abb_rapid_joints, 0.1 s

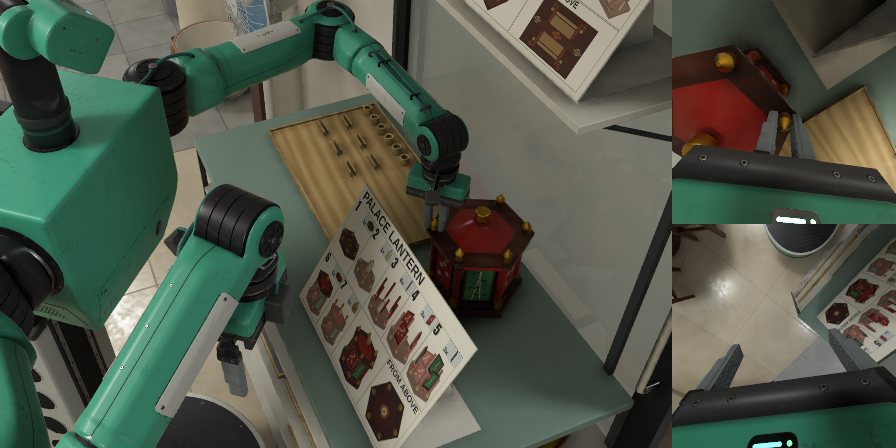R joints 101 46 -65 116 -67 115 -104, 455 -208 1308, 0 0 -100, 0 100 0, 110. L joints 84 62 -91 103 85 -84 125, 569 365 1019, 1 0 -100, -99 12 -1, 17. Torso joints 731. Base. Camera 733 -708 2064, -23 68 -70, 95 31 -2
T_ROB_R: MoveAbsJ [100.8,46.2,-65.2,115.6,-67.5,115.2,-103.8], vmax, fine, tool0;
T_ROB_R: g_MoveTo 110.0;
T_ROB_L: MoveAbsJ [83.7,62.0,-91.1,103.3,85.1,-83.7,124.8], vmax, fine, tool0;
T_ROB_L: g_MoveTo 16.7;
Set_torso [730.6];
Set_base [0.0,0.0,0.0];

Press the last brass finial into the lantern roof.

T_ROB_L: MoveAbsJ [84.4,61.9,-92.8,103.2,85.2,-82.6,124.9], vmax, fine, tool0;
T_ROB_L: g_MoveTo 0.0;
Set_base [0.1,-0.1,0.0];
